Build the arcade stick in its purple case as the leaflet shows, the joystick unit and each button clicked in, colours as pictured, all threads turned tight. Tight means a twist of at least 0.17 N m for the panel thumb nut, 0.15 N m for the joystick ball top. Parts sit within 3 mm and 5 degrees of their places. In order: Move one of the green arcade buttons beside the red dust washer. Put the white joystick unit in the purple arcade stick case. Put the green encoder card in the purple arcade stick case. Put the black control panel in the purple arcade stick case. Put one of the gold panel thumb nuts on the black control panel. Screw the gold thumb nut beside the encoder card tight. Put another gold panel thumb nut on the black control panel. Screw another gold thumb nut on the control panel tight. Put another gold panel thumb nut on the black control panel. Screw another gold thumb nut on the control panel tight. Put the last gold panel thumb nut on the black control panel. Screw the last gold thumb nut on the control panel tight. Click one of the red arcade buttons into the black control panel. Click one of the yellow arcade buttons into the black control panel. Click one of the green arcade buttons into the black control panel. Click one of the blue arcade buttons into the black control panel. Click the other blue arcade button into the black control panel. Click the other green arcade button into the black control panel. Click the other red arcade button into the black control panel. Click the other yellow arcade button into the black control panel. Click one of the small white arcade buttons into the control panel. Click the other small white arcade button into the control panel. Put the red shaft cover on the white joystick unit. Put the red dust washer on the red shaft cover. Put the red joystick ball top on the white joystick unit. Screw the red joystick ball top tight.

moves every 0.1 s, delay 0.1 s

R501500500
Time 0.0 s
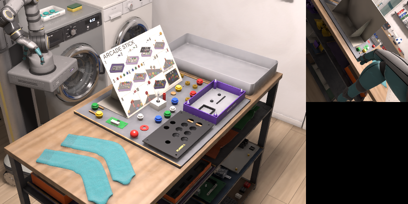C534 R367709646500600500594500466081t513490603i518589604m503590605e346663730

R501497500
R501490499e500491500
R500481499e500482500
R500474499e500475500
R500472500e500474500
R501475500e500475500
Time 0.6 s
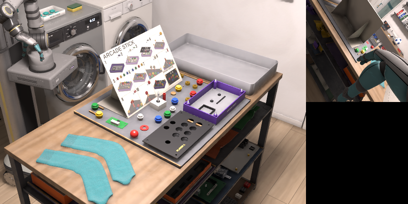C534 R367702646500600500594500466081t513490603i518589604m503590605e346655730

R501483500e500478500
R501492499
hold
hold
hold
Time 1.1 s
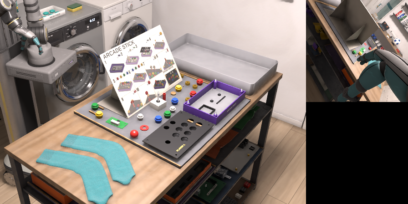C534 R367696646500600500594500466081t513490603i518589604m503590605e346650730

hold
hold
B501497499
B502490498
B504482496
B506473494
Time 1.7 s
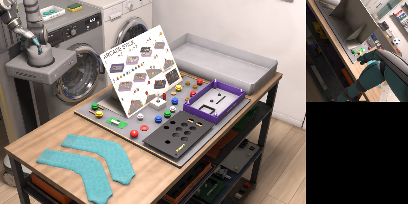C534 R365696641500600500594500466081t513490603i518589604m503590605e345650726

B508466491
B510458489
B511452488
B512446487
B513441486
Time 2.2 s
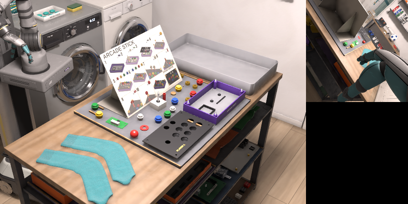C534 R359696619500600500593500462081t513490603i518589604m503590605e342650704

B514435484
B515431483
B516428482
B516426482
B517425482
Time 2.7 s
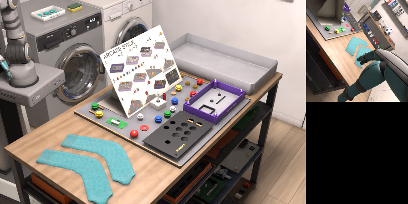C534 R346696579500600500590500456081t513490603i518589604m503590605e335650668

B517424482
B517425481
B516426482
B515429482
B515432483
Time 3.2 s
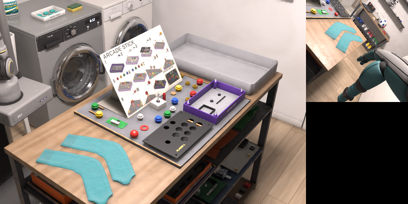C534 R330696541500600500587500451081t513490603i518589604m503590605e326650631

B514436484
B514441486
B512446487
B511453488
B509459490
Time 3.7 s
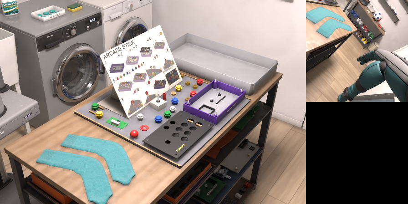C534 R317696513500600500585500447081t513490603i518589604m503590605e316650602

B507467492
B505474494
B504483496
B503491498
B501496501
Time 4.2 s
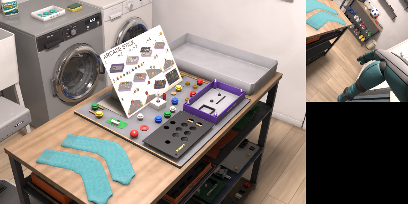C534 R312696503500600500584500445081t513490603i518589604m503590605e312650590

B500496507
B499492514
B499487522
B499482530
B499478538
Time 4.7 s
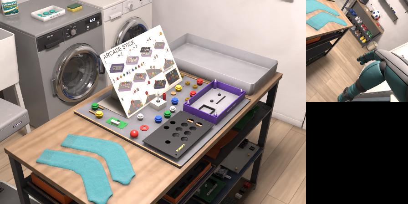C534 R315696501500600500587500450081t513490603i518589604m503590605e310650587

B499474545
B499471551
B500467558
B500463564
B500460569
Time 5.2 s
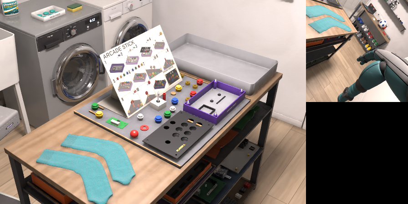C534 R325696492500600500594500467081t513490603i518589604m503590605e304650576

B499457574
B500455578
B500453582
B500451585
B500449588
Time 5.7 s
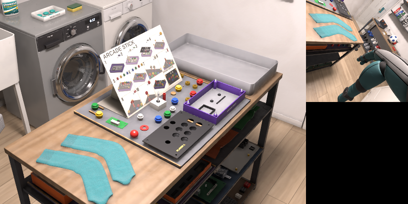C534 R342696483500600500600500494081t513490603i518589604m503590605e299650557

B500448590
B501448591
B501448591
B501448591
B500448590
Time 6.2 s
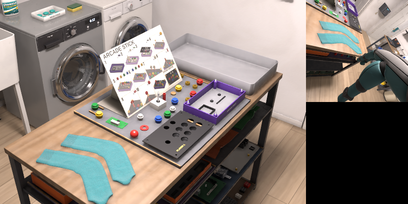C534 R364696478500600500597500525081t513490603i518589604m503590605e300650536

B500449588
B500450586
B500452584
B500454580
B500456576
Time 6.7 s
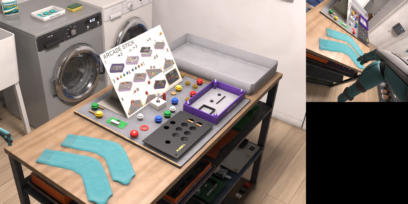C534 R385696480500600500585500553081t513490603i518589604m503590605e306650516

B500459571
B500462566
B499465560
B499469554
B499473547
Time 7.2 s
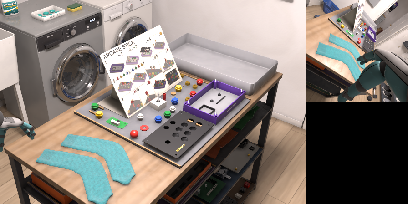C534 R400696486500600500571500570081t513490603i518589604m503590605e315650503

B499477540
B499481533
R500500501 B499485526
B500489518
B500494511
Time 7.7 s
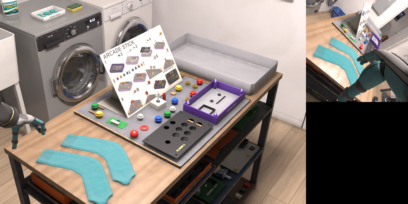C534 R407696490500600500563500578081t513490603i518589604m503590605e321650498

B500496504
B501489500
B502476499
B504461500
B505449500
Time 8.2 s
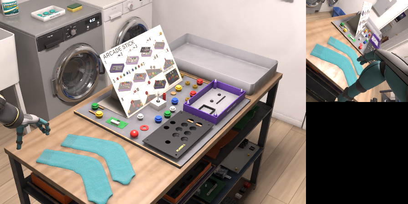C534 R414696486500600500562500578081t513490603i518589604m503590605e328650493

B506440500
B506435500
B506433500
B506434500
B506439500
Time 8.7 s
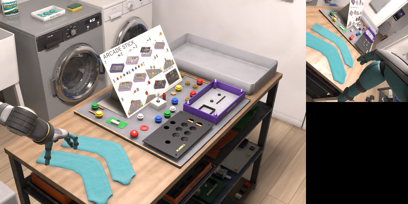C534 R444696466500600500562500578081t513490603i518589604m503590605e355650476

B505447500
B504458500
B503470500
B502485500
hold
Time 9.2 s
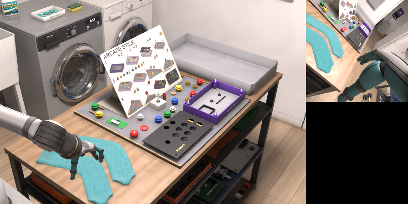C534 R458696457500600500562500578081t513490603i518589604m503590605e371650465

hold
hold
hold
hold
hold
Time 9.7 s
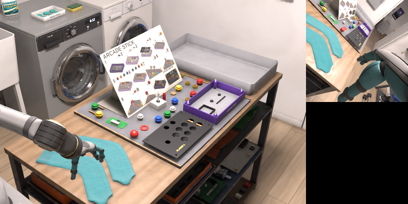C534 R457696458500600500562500578081t513490603i518589604m503590605e371650465

R496499511t500501500i500499500m500499500
R491497524t500506501i500494501m500493500
R484495542t500511501i500488501m500488500
R480494554500499500500t500515501i500486501m500488500
R478495563t500513500i500488500m500488500
R479496565t500512500i500489500m500488500
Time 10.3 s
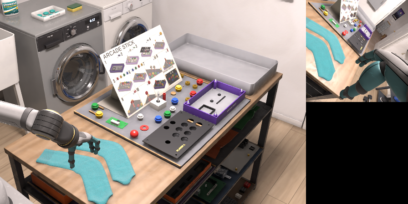C534 R450694475500600500562500579059t513504605i518574606m503576605e360651467

R482497566t500511500i500490500m500488500
R484498566500499500500t500506500i500496500m500495500
R486500567t500504500i500496500m500495500
R487502567t500503500m500499500e495502505
R488503568501499500500t500501500m500498500e500500506
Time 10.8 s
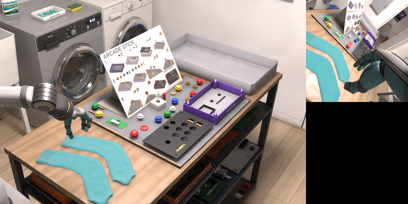C534 R443694505500600499561501579039t513514605i518565606m503565605e352652469

R489504568t500503500i500497500m500499500e505499507
R490505568t500501500i500499500
R492507567501499500500t500500499
R493509567t500499500i500501500
R494511567
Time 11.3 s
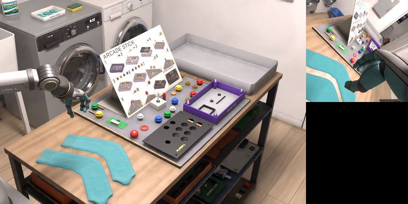C534 R438696532500600499560500580036t513515604i518563606m504564605e358651472

R495513567500499500500
R496515567
R497517566501499500500
R498518566
R499521565502499500500
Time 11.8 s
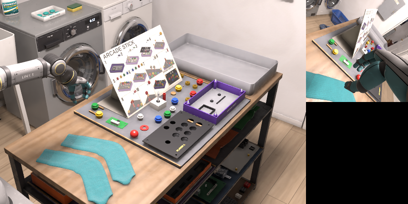C534 R435703564500600499559501581037t513514605i518564606m504564605e381651475

R501524565
R502529563
R503533561500499499500
R505537559
R506541556
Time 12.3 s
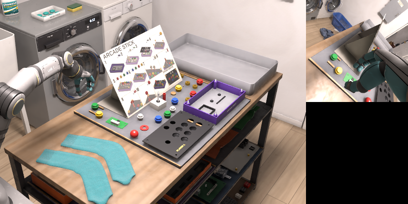C534 R435714589499600500558500581037t513514605i518564606m504564605e400663494

R508544553
R509546549500499500500
R509541540
R508533529
R505520516
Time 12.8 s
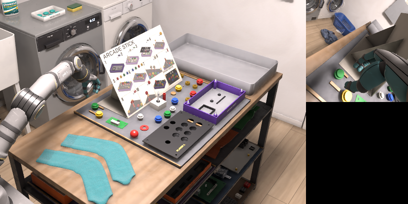C534 R437732611499600500557501582037t513514605i518564606m504564605e404683514

hold
R502502501
R502500499500500499500
hold
R501502499
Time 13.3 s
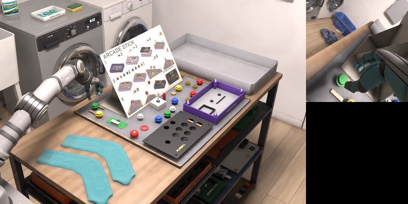C534 R438735614500600500557500582037t513514605i518564606m504564605e404686516

R501514499
R501527498
R501531498
R501526499
R501514500
